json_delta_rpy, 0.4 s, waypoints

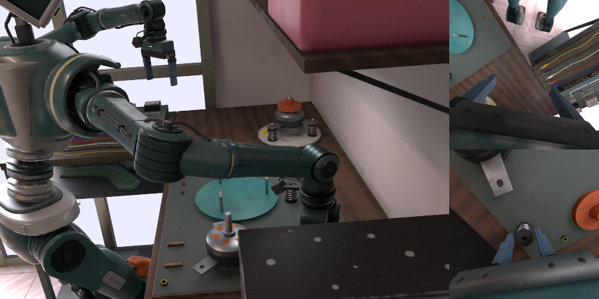R 240 -668 861, -1 -1 -100, 92 39 -1, 42. L 416 14 1083, 0 0 -100, 0 100 0, 110. Base. Camera -383 -1043 1455, 64 64 -44, 68 -73 -6

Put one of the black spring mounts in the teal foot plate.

{"right": {"position": {"x": -0.1, "y": 0.1, "z": -14.5}, "rotation": {"roll": -0.1, "pitch": -0.1, "yaw": 0.0}}, "left": {"position": {"x": 0.1, "y": 0.0, "z": 0.0}}}
